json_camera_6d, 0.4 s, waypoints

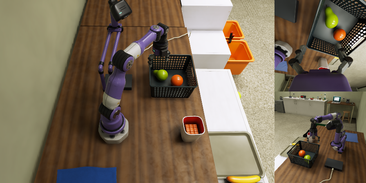R 107 -144 1008, 1 58 81, 90 -35 25, 82. Camera 934, 0 -58 -81
{"arm": {"position": [0.107, -0.144, 1.008], "rotation": [-0.431, -0.733, 0.526, 0.902, -0.355, 0.246], "gripper": 0.082}}

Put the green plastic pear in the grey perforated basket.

{"arm": {"position": [0.098, -0.139, 0.996], "rotation": [-0.426, -0.732, 0.532, 0.905, -0.346, 0.248], "gripper": 0.082}}
